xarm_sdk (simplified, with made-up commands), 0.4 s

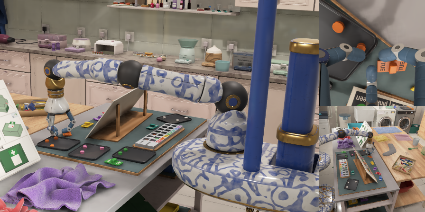R 698 73 32, -1 -6 -100, 18 -98 6, 23, tips 0 -20 132, 17 10 132, -17 10 132. Base. Camera -312 1440 608, 39 -88 -26, -91 -41 4
arm.set_servo_cartesian([698.3, 73.3, 31.8, 176.8, 1.2, 10.1])
arm.set_gripper_position(139)
arm.move_thumb(0.0, -19.6, 132.3)
arm.move_index(17.1, 10.0, 132.3)
arm.move_middle(-17.0, 9.5, 132.2)
base.move(0.0, 0.0, 0.0)

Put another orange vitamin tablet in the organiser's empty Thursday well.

arm.set_servo_cartesian([699.3, 70.6, 23.0, 176.7, 0.7, 9.9])
arm.set_gripper_position(142)
arm.move_thumb(0.0, -19.8, 132.4)
arm.move_index(17.2, 10.2, 132.4)
arm.move_middle(-16.8, 10.2, 131.9)
